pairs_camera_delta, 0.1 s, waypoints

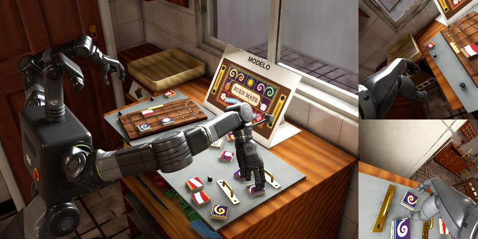R 244 198 1269, 6 83 55, 25 52 -82, 63, tips 15 8 125, 23 86 125, 6 86 126, -10 40 66, -21 39 59. L -298 -181 1773, 8 84 53, -82 36 -45, 58, tips 15 -10 125, 24 -83 125, 6 -83 125, -10 -41 66, -22 -39 60. Base. Camera 1811, -7 -84 -54

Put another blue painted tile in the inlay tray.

R: position x=+7 y=+9 z=+4 rotation rx=-0.3 ry=+0.0 rz=-0.5 thumb thumb_x=+0 thumb_y=+0 thumb_z=+0 index index_x=+0 index_y=+0 index_z=+0 middle middle_x=+0 middle_y=+0 middle_z=+0 ring ring_x=+0 ring_y=+0 ring_z=+0 little little_x=+0 little_y=+0 little_z=+0 | L: position x=-22 y=-22 z=+13 rotation rx=+0.1 ry=+0.3 rz=+0.9 grip=-1 thumb thumb_x=+1 thumb_y=+0 thumb_z=+0 index index_x=+0 index_y=+0 index_z=+0 middle middle_x=+0 middle_y=+0 middle_z=+0 ring ring_x=+0 ring_y=+0 ring_z=-1 little little_x=+0 little_y=+0 little_z=+0 | base forward=+0 left=+1 turn_left=+0.0
